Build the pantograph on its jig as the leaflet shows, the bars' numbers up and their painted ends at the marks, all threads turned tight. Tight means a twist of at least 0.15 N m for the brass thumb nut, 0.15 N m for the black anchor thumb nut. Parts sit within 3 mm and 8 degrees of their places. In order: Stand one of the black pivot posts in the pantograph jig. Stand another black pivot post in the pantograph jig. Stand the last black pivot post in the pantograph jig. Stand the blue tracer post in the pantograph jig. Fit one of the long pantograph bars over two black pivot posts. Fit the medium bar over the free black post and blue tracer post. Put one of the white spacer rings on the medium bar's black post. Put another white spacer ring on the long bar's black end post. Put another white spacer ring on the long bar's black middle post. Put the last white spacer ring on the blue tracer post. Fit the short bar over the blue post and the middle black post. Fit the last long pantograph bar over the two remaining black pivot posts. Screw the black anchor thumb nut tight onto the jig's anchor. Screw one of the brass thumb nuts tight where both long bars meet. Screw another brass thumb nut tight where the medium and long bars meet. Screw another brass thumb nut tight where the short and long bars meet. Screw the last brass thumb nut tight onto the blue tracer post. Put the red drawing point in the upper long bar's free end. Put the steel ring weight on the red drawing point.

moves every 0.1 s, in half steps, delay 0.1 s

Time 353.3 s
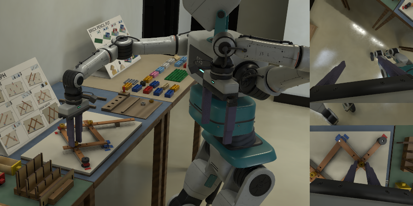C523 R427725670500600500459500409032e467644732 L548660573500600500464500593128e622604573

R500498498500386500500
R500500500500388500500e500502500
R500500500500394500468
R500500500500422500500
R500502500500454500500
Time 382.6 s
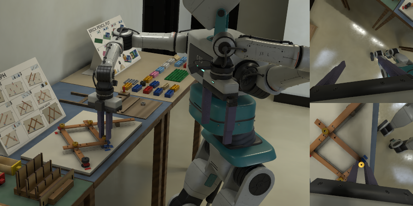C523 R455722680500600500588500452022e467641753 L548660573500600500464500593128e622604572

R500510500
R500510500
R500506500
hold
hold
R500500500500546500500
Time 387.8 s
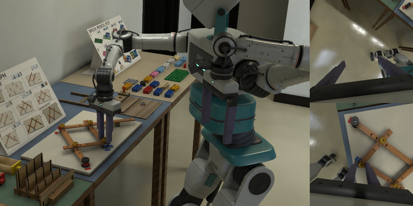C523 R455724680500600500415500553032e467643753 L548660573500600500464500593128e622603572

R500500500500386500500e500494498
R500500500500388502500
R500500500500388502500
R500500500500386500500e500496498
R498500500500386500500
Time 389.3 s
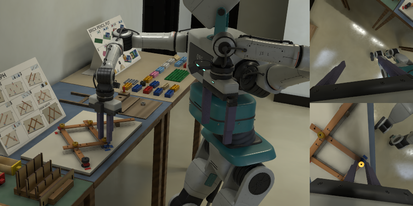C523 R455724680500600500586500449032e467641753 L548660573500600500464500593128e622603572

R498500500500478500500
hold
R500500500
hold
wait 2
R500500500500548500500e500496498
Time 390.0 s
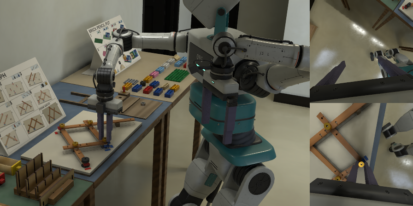C523 R455724680500600500593500462022e467642753 L548660573500600500464500593128e622603572

R500500500500596500500
R500500500500612500500
R500500500500612500500e500500500
R500500500500612500500
R500500500500614500500
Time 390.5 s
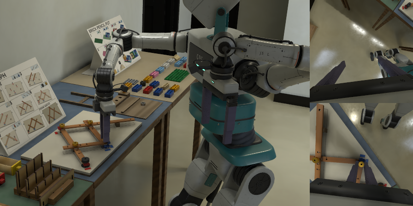C523 R455724680500600500529500404022e467642753 L548659573500600500464500593128e622603572

R500500498500614500500e500500500
R501500498498612500500
R501500498498612500500
R500500498498614500500e500500498
R500500498500614500500
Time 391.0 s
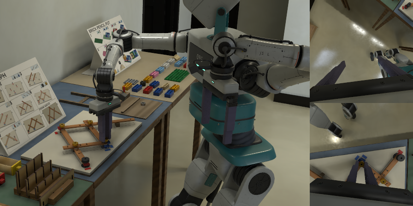C523 R455724680500600500430500428022e467642753 L548660573500600500464500593128e622603572

R499500496500614500500
R499500496498614500500e500502500
R499500496498612500500
R499500496499612502500
R499500496499614502500e500502500
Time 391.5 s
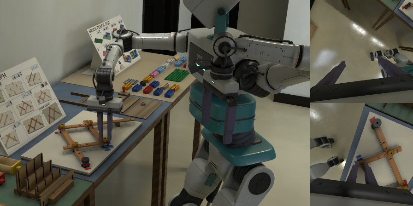C523 R455724680500600501404500527022e467643753 L548660573500600500464500593128e622603572

R498500499498614500500
R498500499498612500500e500500498
R498500499500612500500
R498500499500614500500
R498500499498614500500e500502500
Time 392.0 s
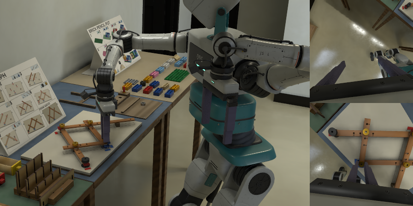C523 R455724680500600501477499597022e467643753 L548660573500600500464500593128e622603572

R498500499499614502500
R498500499499614502500
R498500499498612500500e500504500
R498500499498612500500
R498500499498608500510e500502500
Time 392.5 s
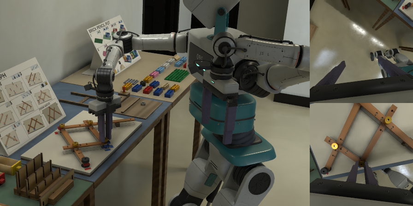C523 R455724680500600500574499567022e467644753 L548660573500600500464500593128e622603572

R498500500499580502500
R498500500500548502500
R500502500500522500500
hold
hold
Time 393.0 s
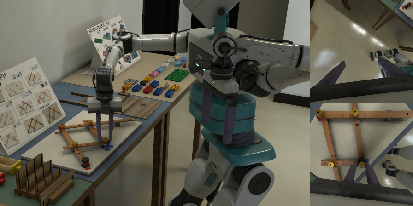C523 R455725680500600500598500520032e467645753 L548660573500600500464500593128e622603572

hold
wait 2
R500500500500452500500
R500500500500404500500e500494498
R500500500500388500500
R500498500500388500500
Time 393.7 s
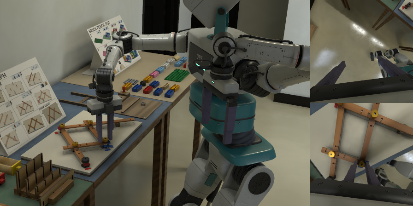C523 R455724680500600500579500561032e467644753 L548659573500600500464500593128e622603572

R500500502500386500500e500496498
R500500500500386500500
R500500500500388500500
R500500500500388500500e499498496
R500500500500386500500
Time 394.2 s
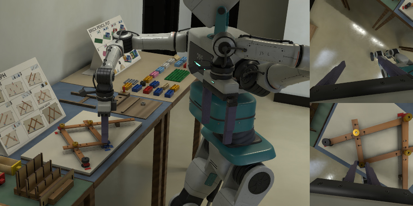C523 R455724680500600500485500599032e467644753 L548660573500600500464500593128e622603572

R502500500500386500500
R502500500500388500500e499496496
R500500500500388500500
R498498500500386500500
R498500500500386500500e499492496
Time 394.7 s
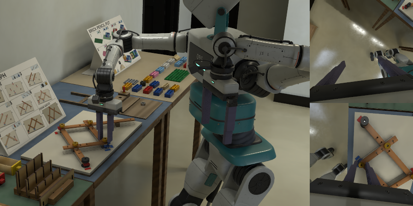C523 R455724680500600500406500534032e467643753 L548660573500600500464500593128e622603572

R500500500500388502500
R500498500500388502500
R500500500500386500500
R500500500500386500500e500496498
R500500500500388500500
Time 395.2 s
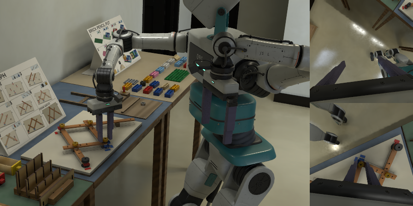C523 R455724680500600500425500433032e467643753 L548660573500600500464500593128e622603572

R500500500500388500500
R500500500500386500500e500496498
R500500500500386500500
R500500500500388500500
R500500500500388500500
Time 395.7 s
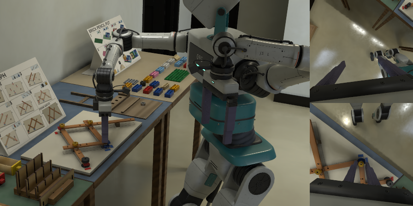C523 R455724680500600500523500403032e467642752 L548660573500600500464500593128e622603572

R500500500500386500500e500494498
R500500500500392500468
R500500500500422500500
R500500500500454500500
R500500500500478500500
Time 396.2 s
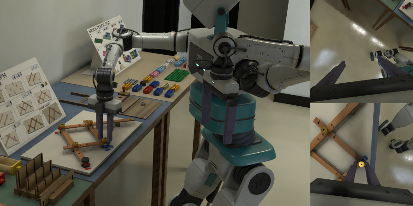C523 R455724680500600500590500456032e467641752 L548660573500600500464500593128e622603572

hold
hold
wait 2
R500500500500548498500
R500500500500596498500e500498498
R502500500500612500500
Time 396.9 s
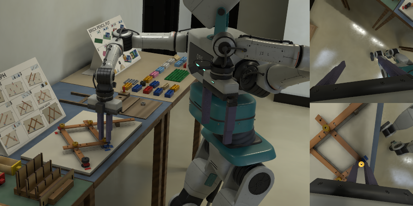C523 R455724680500600500586500449022e467642753 L548660573500600500464500593128e622603572

R502500500500612500500
R502500500500612500500e500502500
R501500498498614500500
R501500498498614500500e500502498
R501500498498612500500
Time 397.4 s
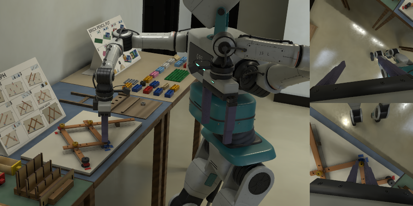C523 R455724680500600501497500400022e467642753 L548659573500600500464500593128e622603572

R501500498500612500500e500500500
R500500498498614500500
R499500496498614500500
R499500496498614500500e500502500
R499500496498612500500
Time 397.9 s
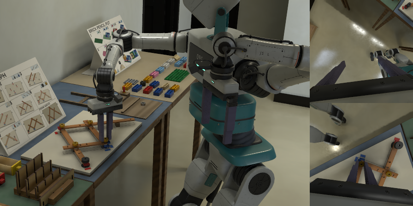C523 R455724680500600501411500454022e467643753 L548659573500600500464500593128e622603572

R499500496498612500500e500498498
R497500497498614500500
R497500497498614500500
R497500497498614500500
R497500497499614502500e500500500
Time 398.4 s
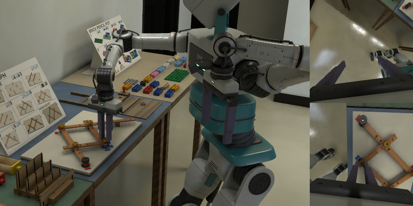C523 R455724680500600500417500556022e467643753 L548660573500600500464500593128e622603572

R497500497500612502500
R495500497500612500500
R496500499498614500500e500502500
R496500499499614502500
R496500499499614502500
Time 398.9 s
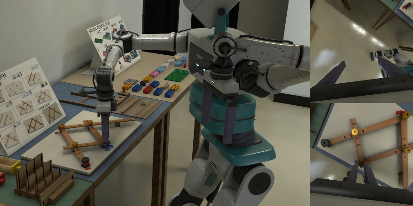C523 R455724680501600501509499600022e467644753 L548660573500600500464500593128e622603572

R496500499499614502500e500502500
R496500501498614500500
R496500501500608500510
R498500500500580502500e500500498
R498500500500546502500
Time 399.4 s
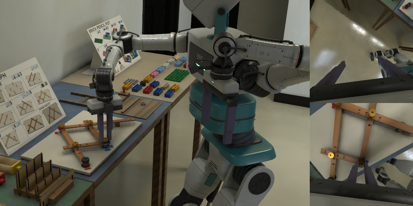C523 R455724680501600500591499541022e467645753 L548660573500600500464500593128e622603572

R498500500500520500500
R500502500500506500500
hold
hold
hold
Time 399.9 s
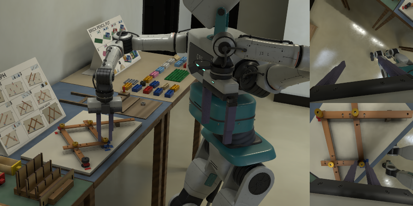C523 R455725680500600500598500520032e467645753 L548660573500600500464500593128e622603572

hold
R500500500500452500500
R500498500500404500500e500496498
R500498500500388500500
R500500500500388500500e500494498
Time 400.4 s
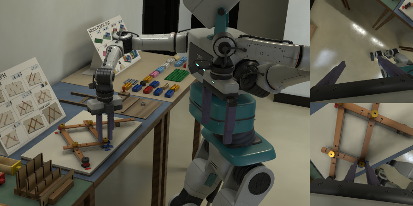C523 R455724680500600500579500561032e467644753 L548660573500600500464500593128e622603572

R500502502500388500500
R500500500500386500500
R500500500500386500500e499496496
R498500500500388500500
R500498500500388500500
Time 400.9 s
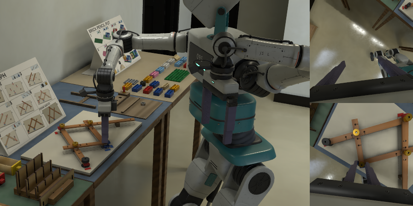C523 R455724680500600500484500599032e467643753 L548660573500600500464500593128e622603572

R500500500500388500500e499496496
R500500500502386500500
R500498500500386500500
R500498500500388500500e500496498
R500500500500388500500
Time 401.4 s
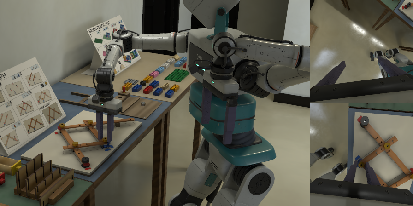C523 R455724680500600500406500534032e467643753 L548660573500600500464500593128e622603572

R500500498500386500500
R500502500500386500500e500496498
R500500500500386500500
R500498500500388500500
R500500500500388500500e500496500
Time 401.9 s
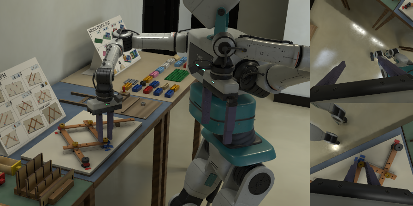C523 R455724680500600500426500433032e467642753 L548660573500600500464500593128e622603572

R500500500500386500500
R500500500500386500500
R500500500500388500500e500500500
R500500500500388500500
R500500500500386500500e500496500
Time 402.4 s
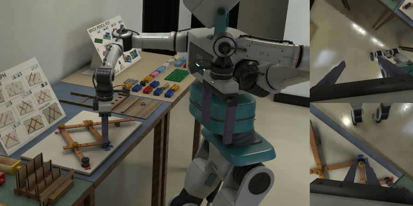C523 R455724680500600500522500403032e467642752 L548660573500600500464500593128e622603572

R500500500500386500500
R500500500500392500468
R500500500500422498500
R500500500500454498500e500496500
R500500500500480500500
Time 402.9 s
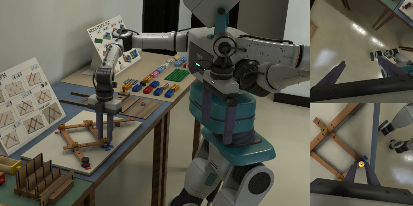C523 R455724680500600500590500457032e467642752 L548660573500600500464500593128e622603572

hold
hold
R500500500500500500500
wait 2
R500500500500548500500
R500500500500594500500
R500500500498610500500e500502500
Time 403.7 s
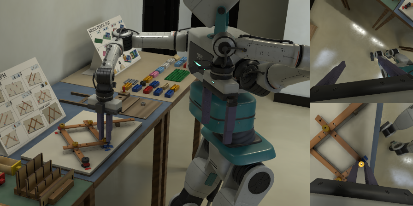C523 R455724680500600501586500449022e467641752 L548660573500600500464500593128e622603572

R500500500498612500500
R500500500500614500500
R501500498500614500500e500500498
R501500498500614500500
R501500498498612500500
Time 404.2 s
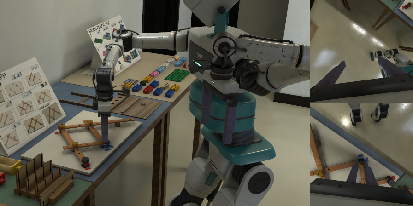C523 R455724680500600501497501400022e467642753 L548660573500600500464500593128e622603572

R500500498498612500500e500504500
R500500498498614500500
R499500496498614500500
R499500496498612500500e500500500
R499500496500612500500
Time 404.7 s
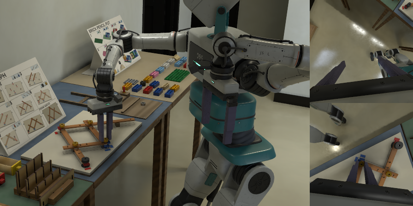C523 R455724680500600500411500454022e467643753 L548660573500600500464500593128e622603572

R499500496500614500500
R497500497499614502500e500502500
R497500497499614502500
R497500497498614500500
R497500497498614500500e500502502
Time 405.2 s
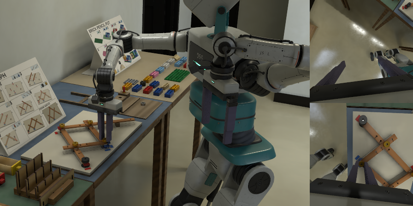C523 R455724680500600501417500556022e467644753 L548660573500600500464500593128e622603572

R498500499499612502500
R498500499499612502500
R498500499498614500500e500504502
R496500499498614500500
R498500499500614500500
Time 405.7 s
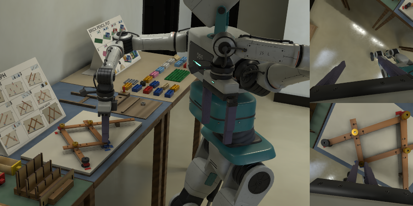C523 R455724680500600500509500600022e467645753 L548660573500600500464500593128e622602572

R498500499500614500500e500504502
R498500499498612500500
R498500500499606502510
R498500500500580502500e500500502
R498500500500548500500
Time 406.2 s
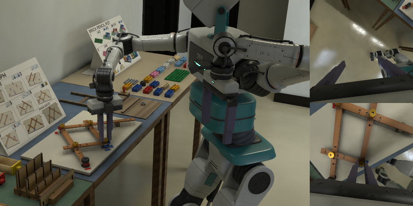C523 R455724680500600500594500535022e467646753 L548660573500600500464500593128e622603572

R498500500500522500500
hold
hold
hold
hold
R500500500500452500500
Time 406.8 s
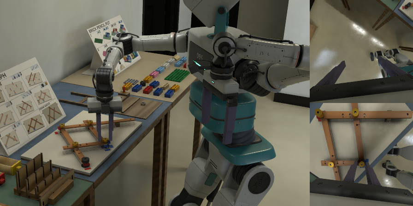C523 R455724680500600500598500520032e467646753 L548660573500600500464500593128e622603572

R500500500500404500500
R500500500500386500500e500494498
R500502500500386500500
R500500500500386500500
R500500500500384500500e499490502
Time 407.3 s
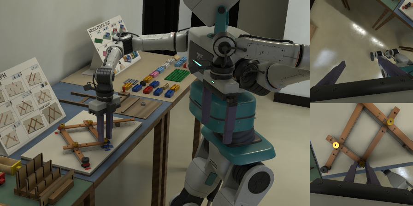C523 R455724680500600500555500584032e467646753 L548659573500600500464500593128e622602572

R500500500500384500500
R500500500500386500500
R500498500500386500500
R500500500502386500500e500490500
R500500500502386500500
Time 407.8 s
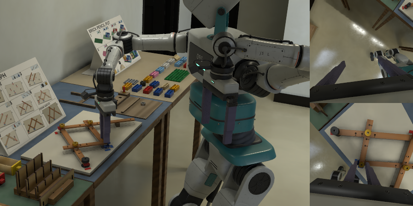C523 R455724680500600500452500587032e467645753 L548659573500600500464500593128e622603572

R500500500500386500500
R500502500500386500500
R500500500500386500500e499494496
R500500500500386500500
R500500500500384500500
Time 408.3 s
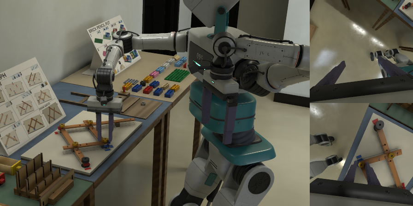C523 R455725680500600500400500499032e467643753 L548660573500600500464500593128e622603572

R500500500500384500500e500496498
R500500500500386500500
R500500500500386500500
R500500500500386500500e500496498
R500500500500386500500
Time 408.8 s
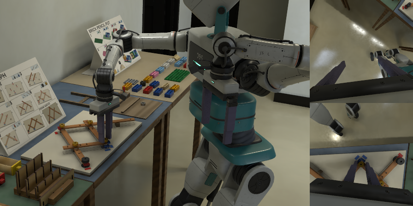C523 R455724680500600500455500411032e467643753 L548660573500600500464500593128e622603572

R500500500500392500468
R500500500500420500500
R500500500500452500500e500496498
R500500500500478500500
hold
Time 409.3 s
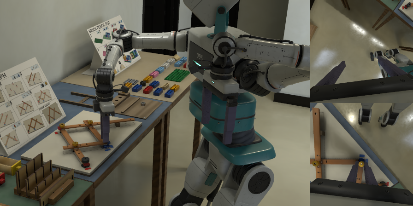C523 R455724680500600500535500406022e467642752 L548660573500600500464500593128e622602572

hold
hold
hold
R500500500500548500500
R500500500500594500500e500500500
R500500500500610500500
